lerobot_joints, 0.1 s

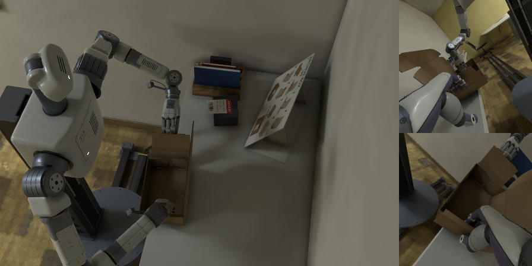R joints 25 38 -61 108 57 -66 -42, 354 -92 38, 2 -18 -98, -10 98 -18, 7, tips 16 34 124, 20 56 124, 5 56 123, -12 58 120, -28 56 110. L joints -27 55 0 102 118 -67 -101, 297 290 95, 5 -42 -91, -10 90 -42, 69, tips 15 -5 125, 21 -89 126, 4 -89 125, -12 -90 122, -27 -88 109. Torso joints 770. Camera 686 -720 1793, -13 51 -85, 98 20 -3
{"right_j1.pos": 25.0, "right_j2.pos": 38.1, "right_j3.pos": -61.4, "right_j4.pos": 107.8, "right_j5.pos": 57.1, "right_j6.pos": -66.2, "right_j7.pos": -42.0, "right_grip.pos": 7, "right_thumb_x.pos": 15.5, "right_thumb_y.pos": 33.9, "right_thumb_z.pos": 123.6, "right_index_x.pos": 19.6, "right_index_y.pos": 55.7, "right_index_z.pos": 124.0, "right_middle_x.pos": 4.5, "right_middle_y.pos": 56.4, "right_middle_z.pos": 123.5, "right_ring_x.pos": -12.3, "right_ring_y.pos": 57.8, "right_ring_z.pos": 119.9, "right_little_x.pos": -27.8, "right_little_y.pos": 56.3, "right_little_z.pos": 109.6, "left_j1.pos": -27.2, "left_j2.pos": 55.0, "left_j3.pos": 0.4, "left_j4.pos": 101.9, "left_j5.pos": 118.0, "left_j6.pos": -67.0, "left_j7.pos": -100.8, "left_grip.pos": 72, "left_thumb_x.pos": 14.9, "left_thumb_y.pos": -4.7, "left_thumb_z.pos": 124.6, "left_index_x.pos": 21.2, "left_index_y.pos": -88.9, "left_index_z.pos": 125.9, "left_middle_x.pos": 4.4, "left_middle_y.pos": -89.1, "left_middle_z.pos": 125.2, "left_ring_x.pos": -12.1, "left_ring_y.pos": -89.8, "left_ring_z.pos": 122.0, "left_little_x.pos": -26.8, "left_little_y.pos": -88.2, "left_little_z.pos": 109.4, "t1.pos": 769.5}

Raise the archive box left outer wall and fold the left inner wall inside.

{"right_j1.pos": 24.9, "right_j2.pos": 37.9, "right_j3.pos": -61.6, "right_j4.pos": 106.8, "right_j5.pos": 57.0, "right_j6.pos": -65.8, "right_j7.pos": -42.5, "right_grip.pos": 0, "right_thumb_x.pos": 19.0, "right_thumb_y.pos": 63.1, "right_thumb_z.pos": 110.6, "right_index_x.pos": 20.5, "right_index_y.pos": 43.0, "right_index_z.pos": 118.4, "right_middle_x.pos": 4.9, "right_middle_y.pos": 49.7, "right_middle_z.pos": 120.8, "right_ring_x.pos": -12.3, "right_ring_y.pos": 57.5, "right_ring_z.pos": 119.8, "right_little_x.pos": -27.8, "right_little_y.pos": 56.2, "right_little_z.pos": 109.5, "left_j1.pos": -23.1, "left_j2.pos": 55.2, "left_j3.pos": -3.8, "left_j4.pos": 106.4, "left_j5.pos": 115.5, "left_j6.pos": -63.1, "left_j7.pos": -94.6, "left_grip.pos": 72, "left_thumb_x.pos": 14.7, "left_thumb_y.pos": -4.8, "left_thumb_z.pos": 124.5, "left_index_x.pos": 21.2, "left_index_y.pos": -89.1, "left_index_z.pos": 125.9, "left_middle_x.pos": 3.4, "left_middle_y.pos": -89.1, "left_middle_z.pos": 125.2, "left_ring_x.pos": -12.1, "left_ring_y.pos": -89.9, "left_ring_z.pos": 122.0, "left_little_x.pos": -27.7, "left_little_y.pos": -91.6, "left_little_z.pos": 108.1, "t1.pos": 769.8}
